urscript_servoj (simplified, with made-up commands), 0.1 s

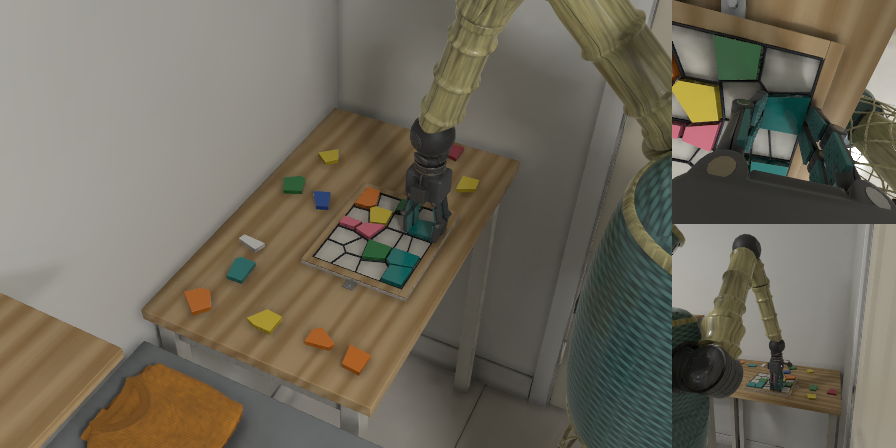R joints 143 -10 -3 126 32 -19 63, 584 -201 32, 0 0 -100, -100 -1 0, 52. Torso joints 635. Base. Camera 28 978 1173, 41 -63 -66, -84 -55 -1
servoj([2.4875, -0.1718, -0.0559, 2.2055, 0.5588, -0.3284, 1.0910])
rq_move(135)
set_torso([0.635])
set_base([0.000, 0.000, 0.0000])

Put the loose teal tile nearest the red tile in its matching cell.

servoj([2.4853, -0.1709, -0.0549, 2.2056, 0.5594, -0.3262, 1.0907])
rq_move(122)
